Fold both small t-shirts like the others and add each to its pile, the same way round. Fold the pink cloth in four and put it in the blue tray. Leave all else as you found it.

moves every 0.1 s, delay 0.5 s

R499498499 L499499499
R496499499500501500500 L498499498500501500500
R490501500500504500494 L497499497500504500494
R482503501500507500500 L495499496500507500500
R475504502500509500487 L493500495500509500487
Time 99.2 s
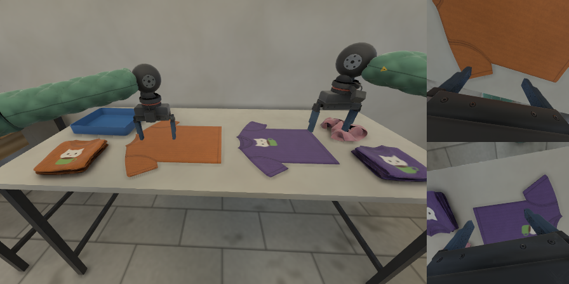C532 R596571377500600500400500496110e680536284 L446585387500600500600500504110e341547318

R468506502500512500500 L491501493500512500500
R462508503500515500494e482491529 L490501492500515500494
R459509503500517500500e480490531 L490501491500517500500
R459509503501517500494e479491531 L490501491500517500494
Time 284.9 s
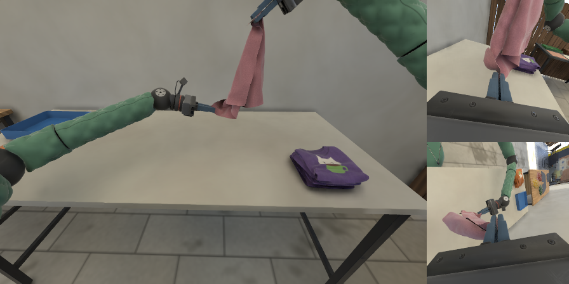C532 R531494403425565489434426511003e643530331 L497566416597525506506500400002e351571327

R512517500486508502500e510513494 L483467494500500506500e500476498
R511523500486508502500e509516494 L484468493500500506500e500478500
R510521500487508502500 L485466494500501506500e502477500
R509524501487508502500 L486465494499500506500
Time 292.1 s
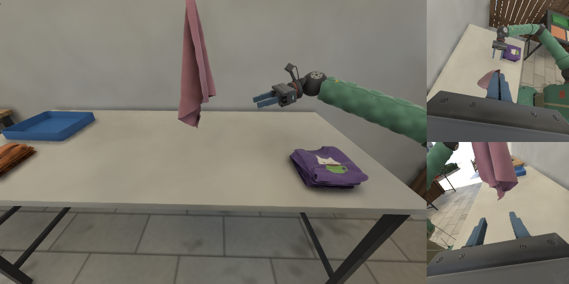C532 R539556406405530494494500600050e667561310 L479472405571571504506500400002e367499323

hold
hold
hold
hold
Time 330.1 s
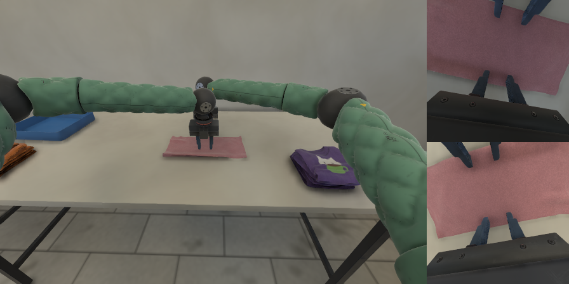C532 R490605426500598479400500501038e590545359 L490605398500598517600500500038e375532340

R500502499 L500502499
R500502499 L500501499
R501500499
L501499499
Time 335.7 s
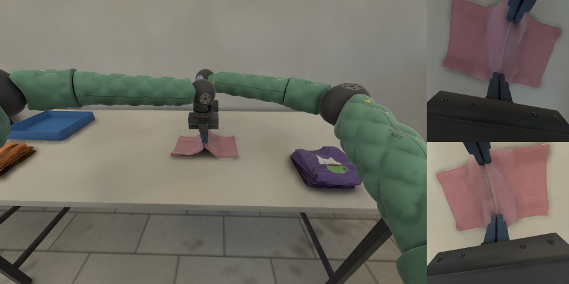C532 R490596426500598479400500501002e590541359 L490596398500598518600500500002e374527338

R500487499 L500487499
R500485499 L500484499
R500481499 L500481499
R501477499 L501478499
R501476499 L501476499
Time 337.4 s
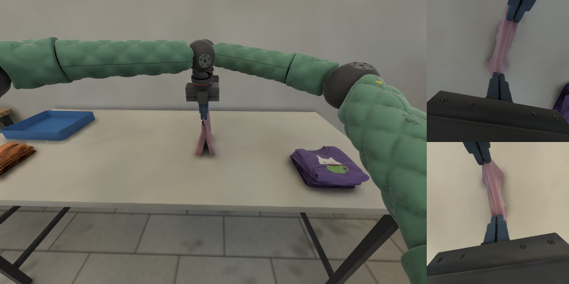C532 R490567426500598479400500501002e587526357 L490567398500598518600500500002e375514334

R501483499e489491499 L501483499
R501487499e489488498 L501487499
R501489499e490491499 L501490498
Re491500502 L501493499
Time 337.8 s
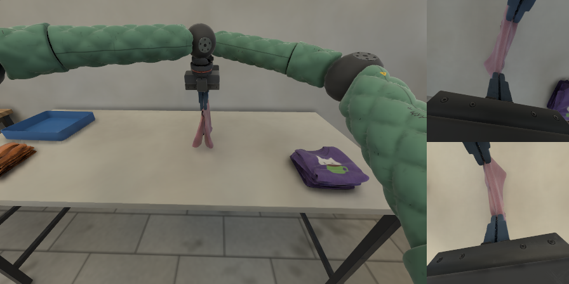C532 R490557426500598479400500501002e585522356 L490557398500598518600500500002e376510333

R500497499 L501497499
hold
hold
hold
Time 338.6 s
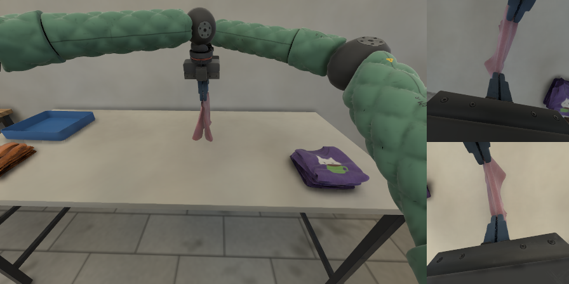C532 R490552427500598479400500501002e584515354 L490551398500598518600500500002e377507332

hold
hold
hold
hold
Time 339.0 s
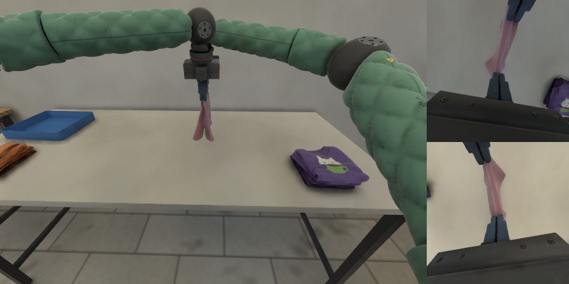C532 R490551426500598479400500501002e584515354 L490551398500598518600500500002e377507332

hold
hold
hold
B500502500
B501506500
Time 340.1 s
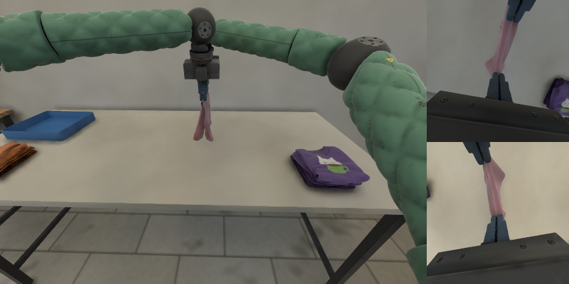C532 R490551427500598479400500501002e583515354 L489551398500598518600500500002e376507332

B506535500
B507539500
B508543499
B508546499
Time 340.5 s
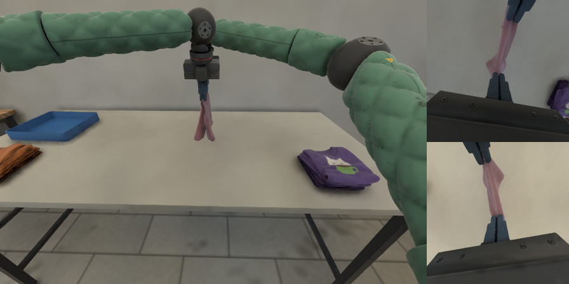C532 R490552427500598479400500501002e582515354 L489551398500598518600500500002e375507333

B509549499
B510552499
B510555499
B510557499
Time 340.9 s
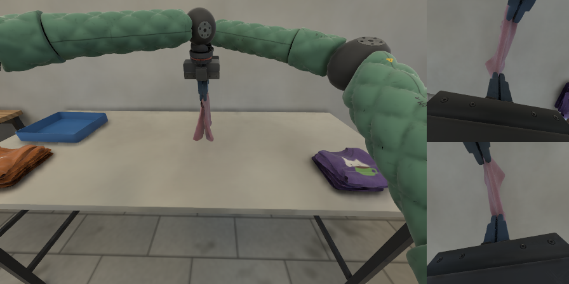C532 R490551427500598479400500501002e581515354 L489551398500598518600500500002e374507333

B511560499
B511562499
B511562499
B512565499
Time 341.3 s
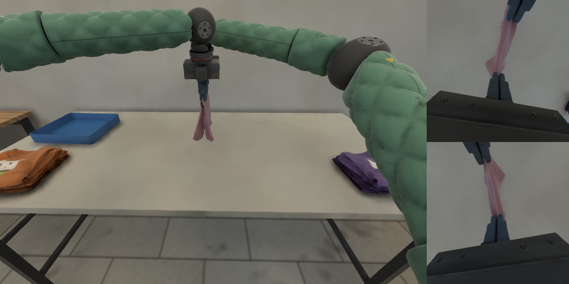C532 R490551427500598479400500501002e581515354 L490551398500598518600500500002e373507333

B512565499
B513568499
B512566499
B512567499
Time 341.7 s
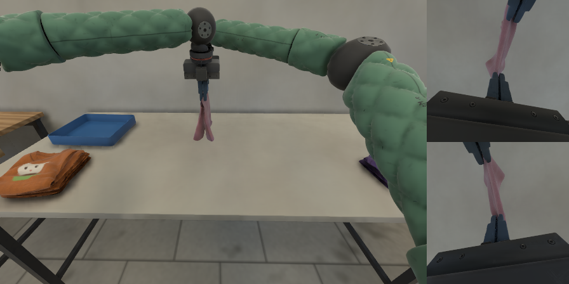C532 R490552427500598479400500501002e584515354 L490551398500598518600500500002e377507332

B512567498
B513569498
B512567499
B512565499
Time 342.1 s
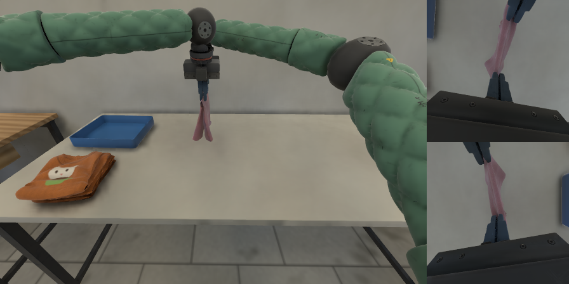C532 R490552427500598479400500501002e580515354 L490551398500598518600500500002e373507333

B512564499
B512564499
B511562499
B511559499
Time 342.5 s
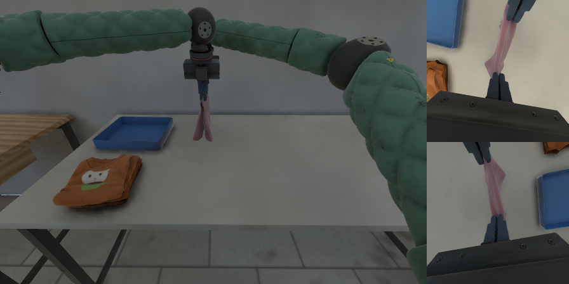C532 R490551427500598479400500501002e580515354 L490551398500598518600500500002e373507333

B511558499
B510556498
B509552499
B509550499
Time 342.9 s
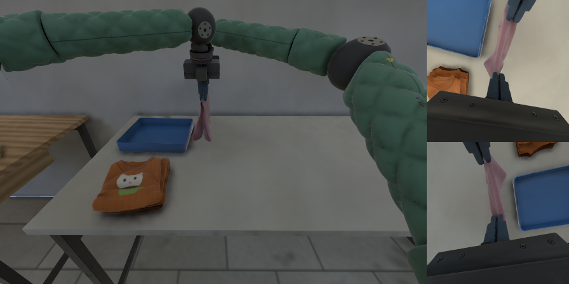C532 R490552426500598479400500501002e581515354 L490551398500598518600500500002e374507333

B508545499
B508542499
B507539499
B506535499
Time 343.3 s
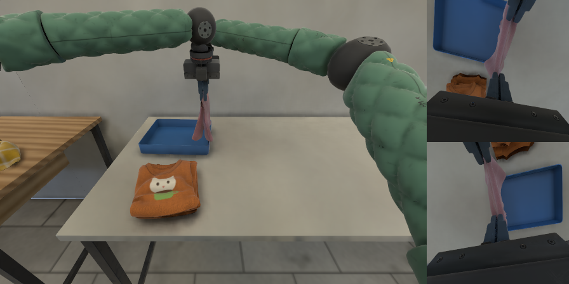C532 R490552426500598479400500501002e581515354 L490551398500598518600500500002e374507333

B506532500
B505528500
B504523500
B504519499
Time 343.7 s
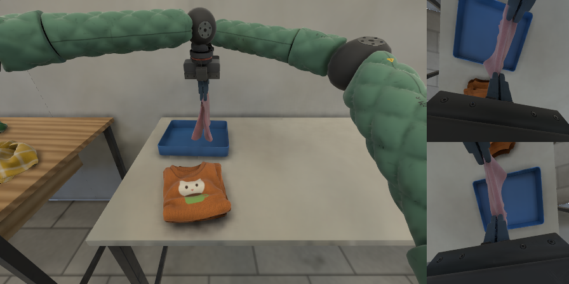C532 R490551426500598479400500501002e583515354 L490551398500598518600500500002e375507333

B503515499
B502511500
B501506500
hold
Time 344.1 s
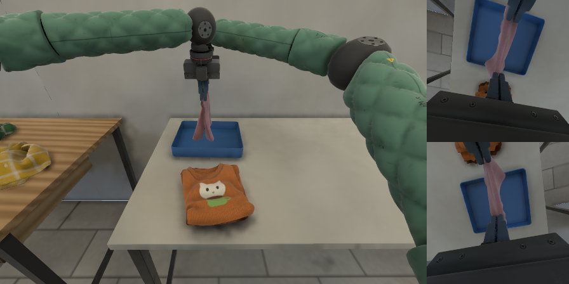C532 R490552426500598479400500501002e585515354 L490551398500598518600500500002e377507332

hold
hold
hold
hold
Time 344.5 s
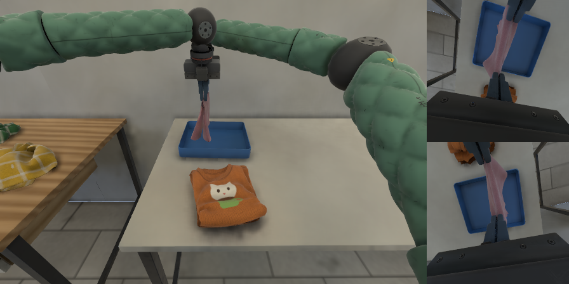C532 R490552426500598479400500501002e585515354 L490551398500598518600500500002e377507332

hold
hold
hold
hold
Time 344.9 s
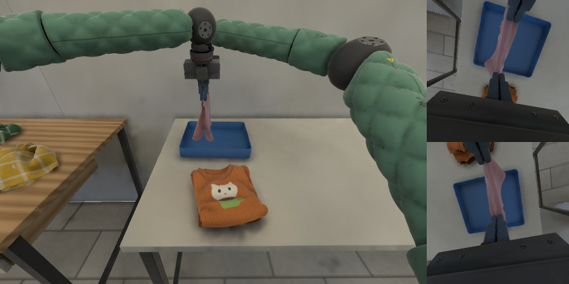C532 R490551426500598479400500501002e584515354 L490551398500598518600500500002e376507332

hold
hold
hold
hold
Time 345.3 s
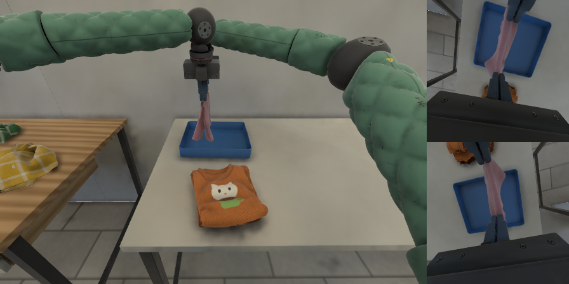C532 R490552426500598479400500501002e584515354 L490551398500598518600500500002e377507332

R499499500 L499499501
R497499503 L497499503
R494500505500500501500 L494500505500500501500
R492501506 L492501507
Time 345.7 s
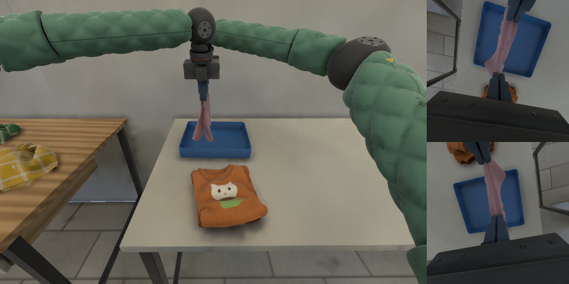C532 R490552426500598479400500501002e584515354 L490551398500598518600500500002e377507332

R491502509500500502500 L490502509500500502500
R489504510501500502500 L489504510500500503500
R488506510501500503500 L488506510501500503500
R488508509500500503500 L488508509501500503500
R489510507500500504500 L489510507500500504500
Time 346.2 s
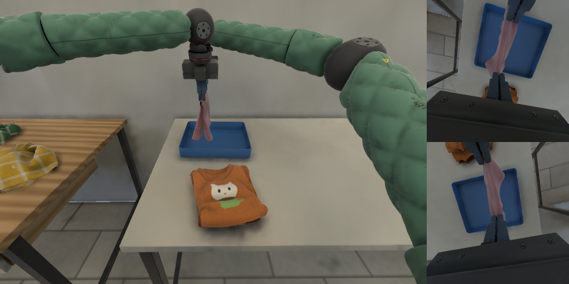C532 R488552429499598478400499501002e580516355 L487552400500598518600500500002e376508332

R490512505501500505500 L490512505500500505500
R492514504501500505500 L491514503500500505500e504506505
R494515502500500505500 L493514502500500505500e505505505
R495516501500500505500 L495515501501500505500e506507506
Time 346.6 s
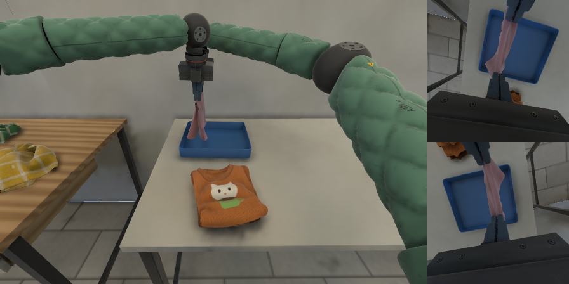C532 R483555433496598479400496501002e574519357 L482555405496598518600504500002e375510332

R498515500500500506500 L498516500501500505500e508508508
R502515499500500506500 L502516499500500506500e513507510
R506515499501500506500 L506515499500500506500e517506512
R510513499500500506500 L511512499500500506500
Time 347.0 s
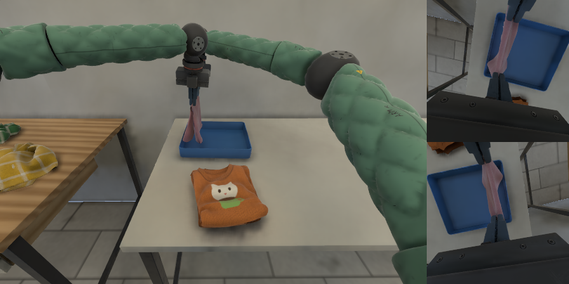C532 R479560436490597479401490501002e574523358 L478560407490598518600510500002e375511333

R513510499500500506500 L513510499500500505500
R515507498500500505500 L515508499500500505500
R516505498500500504500 L516505498500500504500
R515503499500500503500 L515502498500500503500
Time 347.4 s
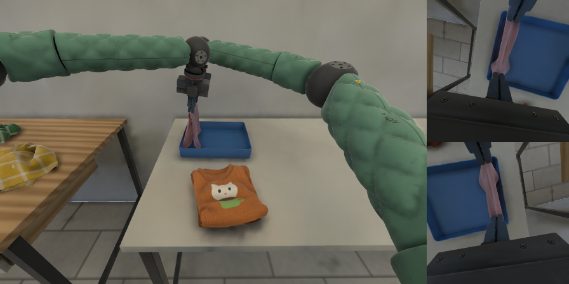C532 R478568436481596479402481500002e580530359 L477568408482597518598519500002e379511335

R513501499 L513501498
R509499498500500501500 L509499499500500501500
R505499498 L506499499
R503498499
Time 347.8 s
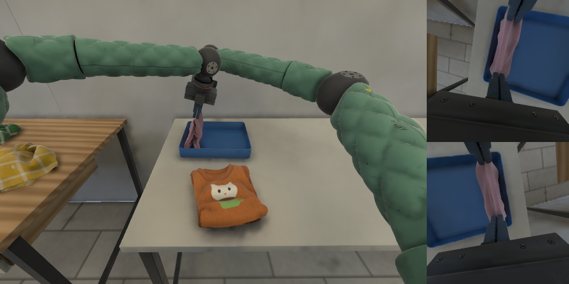C532 R483573436474594479404473501002e588535358 L482573408474595518596526500002e386511339

hold
hold
L500498499
hold
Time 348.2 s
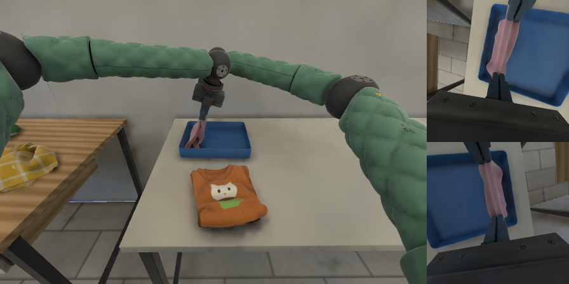C532 R488575436471593479404471500002e592536357 L487574408472594518596529500002e390511341

hold
R499499499 L499498498
R498499499 L498498498
R498498498
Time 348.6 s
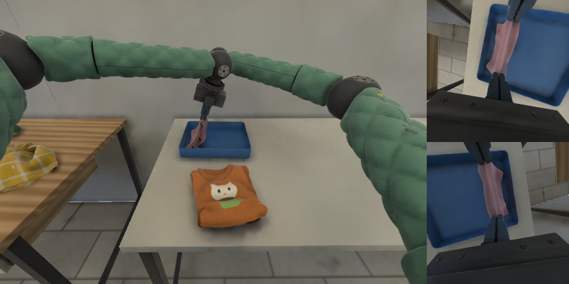C532 R488575436471593479404471501002e593536357 L488574408472594518596529500002e391511341

L499499499
R500498499
hold
hold
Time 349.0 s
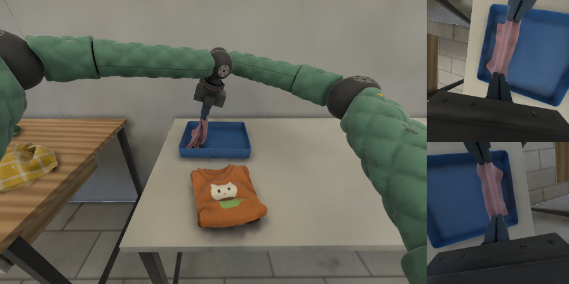C532 R488575436471593479404471501002e592536357 L488574407472594518596529500002e390511341

R503499499 L503499499
R506500498500500501500e497504501 L506500499500500501500e511502505
R509501498 L509501498
R512501499500500501500 L512501498501500501500
R514503499500500502500 L515503499501500502500
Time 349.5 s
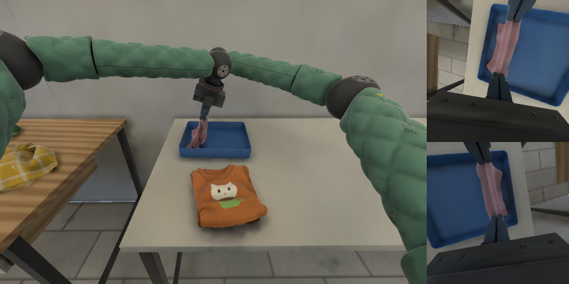C532 R488575436471593479404471501002e592536357 L487574407472594518596529500002e390511341

R516505499 L516505499500500502500
R518506499500500502500 L517506498500500502500
R516507499 L516506499
R516508499500500501500 L516508499500500501500
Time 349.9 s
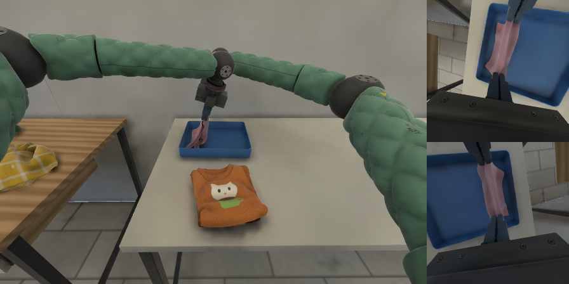C532 R490575436471593479405470501002e595536357 L490575407471594518596530500002e393510341

R515508498501500501500 L515509498500500502500e521508509
R514509498501500502500 L514510498e521507508
R513510499500500502500 L513509498500500501500
R512511499 L513511499500500501500
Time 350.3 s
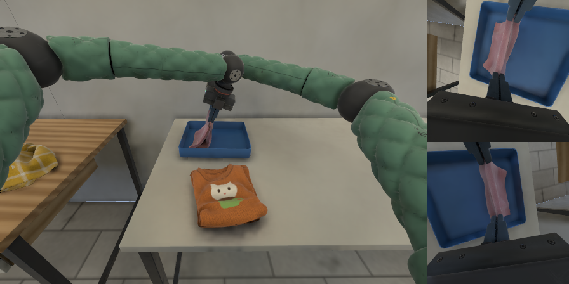C532 R498578436468592479406467501002e602539355 L497578407468593518595532500002e401512345

R512512499500500501500 L512512499500500501500
R512512499500500502500 L511513499500500502500
R511513498 L512513498
R511513498500500501500e503512500 L511513498501500502500
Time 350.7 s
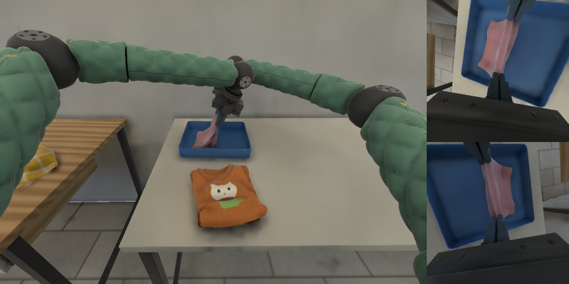C532 R505583436466592479406465500002e609543353 L504582407466592518594534500002e408513347

R510514499500500502500e502510500 L510513499
R510514499e502512500 L510514499500500501500
R510515499500500501500 L509516499
R509513499 L509514499500500501500
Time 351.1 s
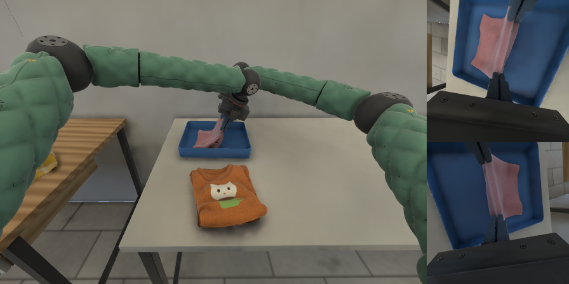C532 R510589436464591479407463500002e614547351 L510588407464591518593537500002e415516350

R508516498500500501500 L508516498
R506513499 L506512499500500501500
R505510499 L505511499
R503507499 L504508498e511509503
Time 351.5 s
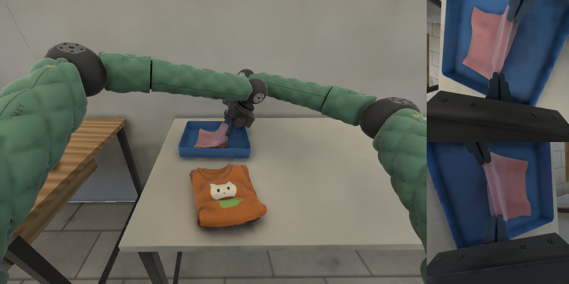C532 R515596436462590479408461500002e618550350 L514595407462591518592539500002e420519352

R502505499500500501500 L502504498
L501501499
R500499499
hold
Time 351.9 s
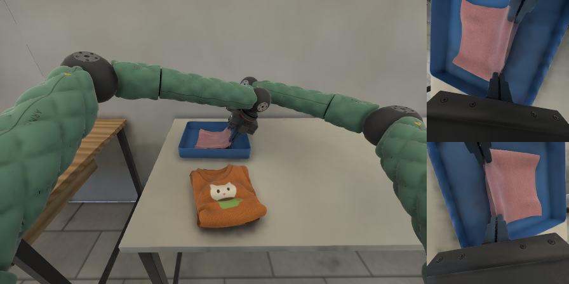C532 R518603436461589479408460500002e620554348 L518602407460590518592540500002e424524353

L498498499
hold
hold
hold
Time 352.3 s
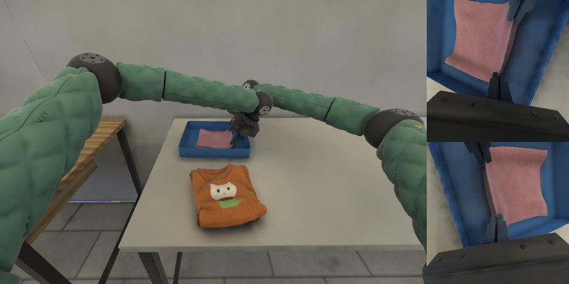C532 R519605436460589479409459501002e621556348 L519604407461590518592540500002e426523353

R498498499
L498498499
R499498499
hold
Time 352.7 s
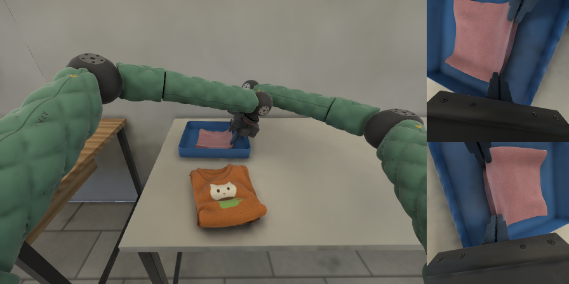C532 R519605436460589479409459500002e621556348 L519604407461590518592540500002e425523353

hold
hold
R500498499 L500499499500500501500
R501498499 L501499499
R502499499 L503499499
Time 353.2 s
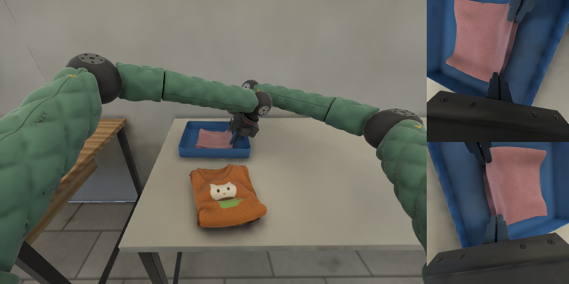C532 R519605436460589479409459500002e621556348 L519604407461590518592540500002e425523353

R503499499 L503499499
R504499499 L504500499
R505499499501500501500 L505500498501500501500
R504500498 L505499498
R503500498 L504499499
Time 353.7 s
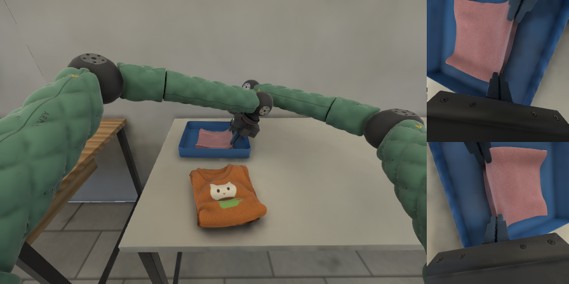C532 R520605436460589479409459500002e621556348 L520604407460590518591541500002e427523353

R502499499 L502499499
hold
R500498499 L500499499
R500498499
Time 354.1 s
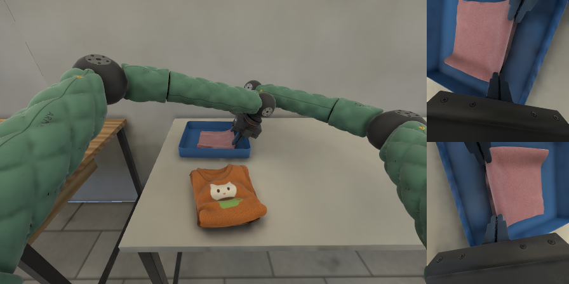C532 R522605436459589479409458500002e623556347 L522605407459589519591542500002e429524354

R500498499500500501500
hold
R499498499500500500514 L499498499500500500514
hold
